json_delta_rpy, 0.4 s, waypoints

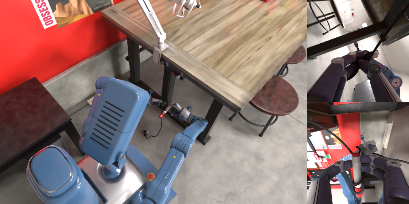R 601 126 407, -18 98 2, -1 2 -100, 11, tips 0 -17 131, 12 11 130, -12 11 130. L 609 171 384, 48 -86 16, -40 -5 92, 0, tips 0 -14 137, 12 7 141, -12 13 139. Camera -26 -311 1491, 43 40 -81, 71 -70 3

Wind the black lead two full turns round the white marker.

{"right": {"position": {"x": -0.5, "y": -0.5, "z": 0.1}, "rotation": {"roll": 0.0, "pitch": 0.0, "yaw": 0.2}, "grip": 0.00, "thumb": {"thumb_x": 0.0, "thumb_y": 24.2, "thumb_z": -17.4}, "index": {"index_x": 0.0, "index_y": -17.8, "index_z": -10.6}, "middle": {"middle_x": 0.0, "middle_y": -17.4, "middle_z": -11.0}}, "left": {"position": {"x": 7.3, "y": 4.7, "z": -2.7}, "rotation": {"roll": -0.1, "pitch": 0.1, "yaw": -0.1}, "thumb": {"thumb_x": 0.0, "thumb_y": -17.6, "thumb_z": -15.7}, "index": {"index_x": 0.0, "index_y": 17.5, "index_z": -12.6}, "middle": {"middle_x": 0.0, "middle_y": 13.9, "middle_z": -10.5}}}
